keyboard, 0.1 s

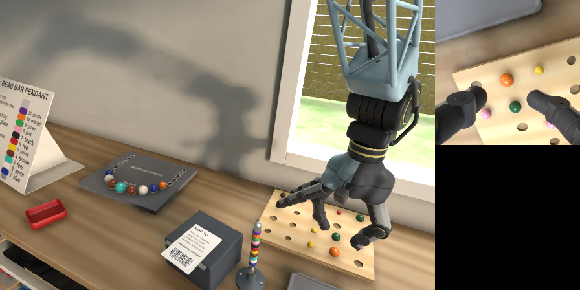R 270 395 416, 0 100 0, -70 0 71, 44, tips 0 -35 176, 30 125 157, 0 32 178, -30 125 157. Camera 480, 2 44 90, 100 -3 0

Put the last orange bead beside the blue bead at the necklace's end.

> f9 x10 thumb 0 2 0 middle 0 -2 0
